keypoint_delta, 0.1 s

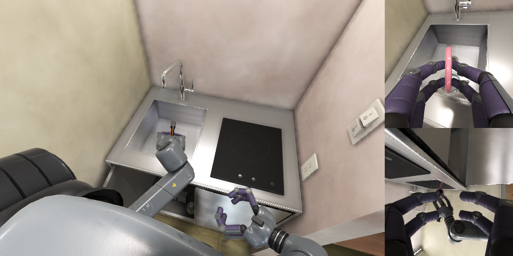R 114 670 195, -64 43 63, -66 11 -75, 42, tips 22 -31 156, 22 30 156, -22 30 155, -22 -30 156. L -99 686 485, -12 68 72, 98 19 -2, 6, tips 22 12 175, 22 -14 175, -22 -13 175, -22 12 175. Camera 1638, 0 78 63, 100 0 0

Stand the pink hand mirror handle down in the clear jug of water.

R500502492502499503497499496t500501500i500501500m500500500r500500500 L510539500482498501494497500t500483492i500525487m500526487r500477488
